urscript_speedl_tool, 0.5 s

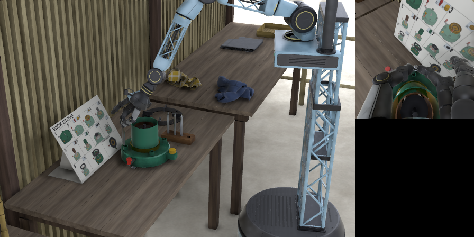R -265 1203 2462, -58 79 -19, -36 -5 93, 7, tips 0 -15 175, 30 96 176, 0 15 177, -30 98 175. Base. Camera 1420, 0 43 90, 100 0 0

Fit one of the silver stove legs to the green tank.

speedl(in_tool([-0.021, 0.008, 0.000, 0.00, 0.00, 0.00]), a=5)
rq_move(255)
set_thumb([0.000, 0.000, 0.000])
set_index([0.000, 0.000, 0.000])
set_middle([0.000, 0.000, 0.000])
set_ring([0.000, 0.000, 0.000])
set_base([0.000, 0.000, 0.000])
